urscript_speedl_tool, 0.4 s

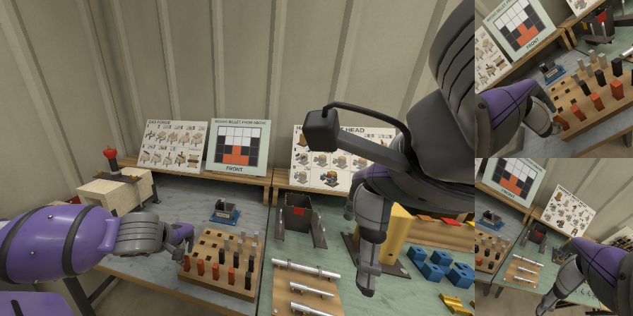R 163 178 162, 0 100 0, 49 0 87, 96, tips 15 -12 123, 21 106 124, 4 106 125, -13 107 122. L -151 432 343, 1 100 4, -23 4 -97, 13, tips 15 -27 124, 15 -66 125, 7 -43 74, -10 -40 66. Base. Camera 1281, 0 34 94, 100 0 0

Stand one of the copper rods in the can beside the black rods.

speedl(in_tool([0.000, 0.000, 0.000, 0.00, 0.00, 0.00]), a=5) # right
rq_move(0) # right
set_thumb([0.000, 0.000, 0.000]) # right
set_index([0.000, 0.000, 0.000]) # right
set_middle([0.000, 0.000, 0.000]) # right
set_ring([0.000, 0.000, 0.000]) # right
speedl(in_tool([0.000, 0.002, 0.020, 0.00, 0.00, 0.00]), a=5) # left
rq_move(250) # left
set_thumb([0.000, -0.021, 0.000]) # left
set_index([0.000, 0.019, 0.001]) # left
set_middle([0.000, 0.000, 0.000]) # left
set_ring([0.000, 0.000, 0.000]) # left
set_base([0.000, 0.000, 0.000])
